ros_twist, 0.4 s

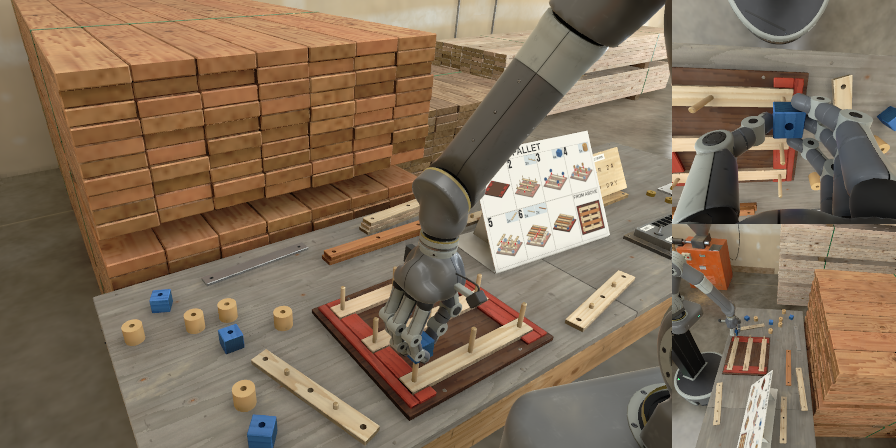R 431 141 122, -2 7 -100, -32 94 8, 34, tips 0 -24 175, 30 18 177, 0 33 179, -30 15 175. Base. Camera -167 426 701, 85 -19 -48, -22 -98 0

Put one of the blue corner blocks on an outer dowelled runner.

twist: {linear: {x: -0.001, y: -0.001, z: -0.021}, angular: {x: 0.00, y: 0.01, z: -0.02}}
gripper: {position: 0.019}
thumb: {thumb_x: 0.000, thumb_y: 0.000, thumb_z: 0.000}
index: {index_x: 0.000, index_y: 0.000, index_z: 0.000}
middle: {middle_x: 0.000, middle_y: 0.000, middle_z: 0.000}
ring: {ring_x: 0.000, ring_y: 0.000, ring_z: 0.000}
cmd_vel: {linear: {x: 0.000, y: 0.000}, angular: {z: 0.000}}
